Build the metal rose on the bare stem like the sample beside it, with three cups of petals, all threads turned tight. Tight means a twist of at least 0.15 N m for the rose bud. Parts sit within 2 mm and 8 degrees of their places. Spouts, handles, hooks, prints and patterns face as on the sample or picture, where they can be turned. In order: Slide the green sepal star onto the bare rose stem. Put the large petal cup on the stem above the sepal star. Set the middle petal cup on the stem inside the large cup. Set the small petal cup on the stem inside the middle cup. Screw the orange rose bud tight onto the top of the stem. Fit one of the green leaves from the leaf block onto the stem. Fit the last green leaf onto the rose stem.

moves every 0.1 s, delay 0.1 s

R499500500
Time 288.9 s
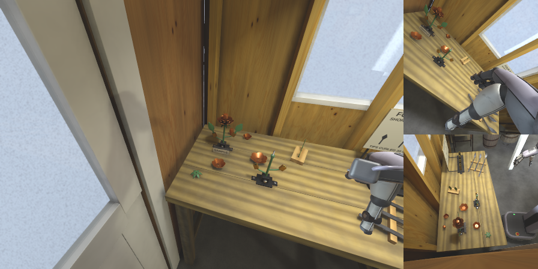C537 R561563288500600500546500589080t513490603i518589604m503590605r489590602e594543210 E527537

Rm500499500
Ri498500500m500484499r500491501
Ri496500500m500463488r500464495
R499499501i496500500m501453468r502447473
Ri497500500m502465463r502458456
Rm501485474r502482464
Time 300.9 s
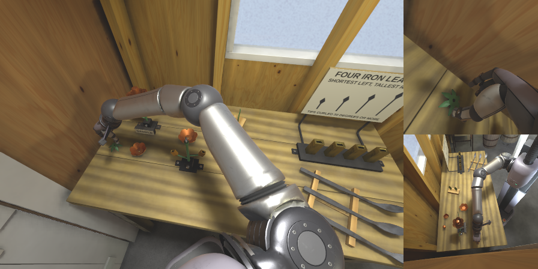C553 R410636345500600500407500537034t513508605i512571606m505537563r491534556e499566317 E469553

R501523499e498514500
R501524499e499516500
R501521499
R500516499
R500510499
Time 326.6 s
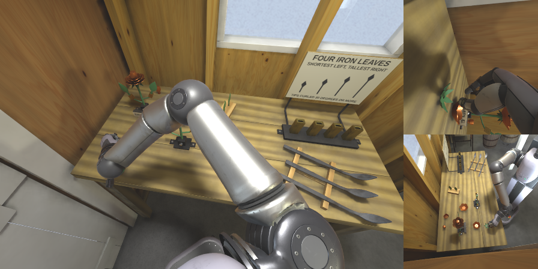C553 R421635340513576564417473549003t513528604i513551605m505536561r492534555e493560312 E469553

R500499498498508511500t501500500i500501500m500500501r501500500
R500500497498508511500t500503499i500498499m500500499r500500499
R500500497498509511500t500501500i500500501m500500501r500500501
R500500497497509511500t500503500i500497500m500500499r500500499
R500500498497509511500t500502500m500500498r500500498
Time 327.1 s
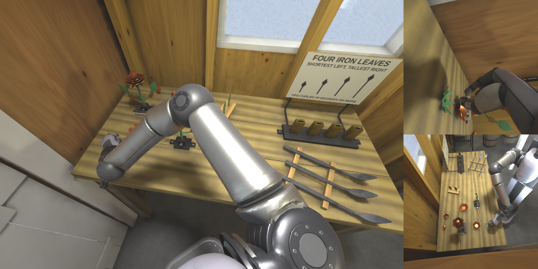C553 R421635339509579561427464558001t513530604i513550604m505537562r492534554e494563313 E469553

R500500497498509512500t500498500i500501500m500500501r500500501
R500500497498509512500t500497501
R500500497498509512500
R500501497498509511500
R501501497498509511500
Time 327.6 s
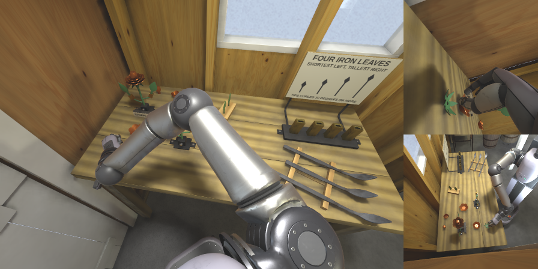C553 R421636338503582557442455568002t513528605i513550605m505536563r492534555e494566314 E469553

R500501497498509511500
R500501497497509511500
R500502497497509511500
R501502497498508512500
R501501497498509512500
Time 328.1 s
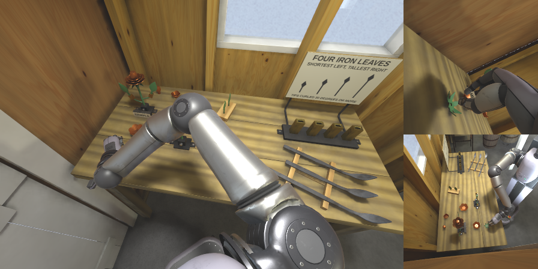C553 R421637337497584554458450576002t513528605i513550605m505536563r492534555e493569314 E469553

R501501497498509512500
R500501497498509511500
R500501497498509511500
R500502497498509511500
R500502497497509512500
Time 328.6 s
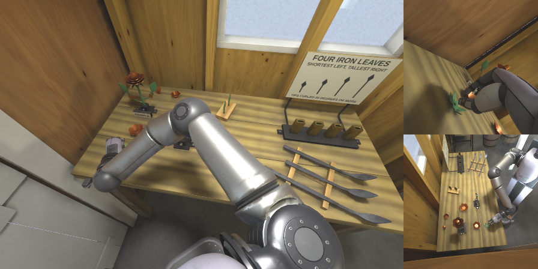C553 R421637336490585552475447581002t513528605i513550605m505536563r492534555e493573314 E469553

R500501498497509512500
R501501497497509512500e502512501
R501502497498509511500
R501502497498509511500
R500502497498509511500
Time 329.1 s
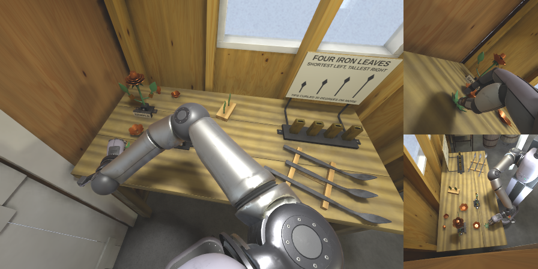C553 R420638336483585551494448585002t513528605i513550605m505536563r492534555e493577314 E469553

R500501497498508512500
R500501497498508512500
R501501497498509512500
R500501497497510512500
R500502496497510512500
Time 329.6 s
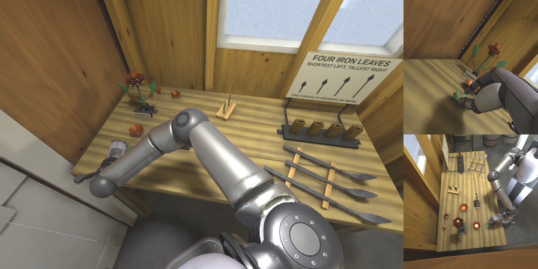C553 R420639335476583551511451586002t513528605i513550605m505536563r492534555e492580313 E469553

R500501497498507509500
R500500498499504506500
hold
R501500499500501501500
hold
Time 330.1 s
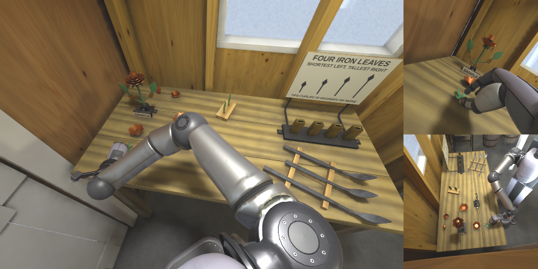C553 R420639334471581551524455586002t513528605i513550605m505536563r492534555e492583313 E469553

hold
R500503500
R500507500500501500500
R500510502
R501512503500502500500
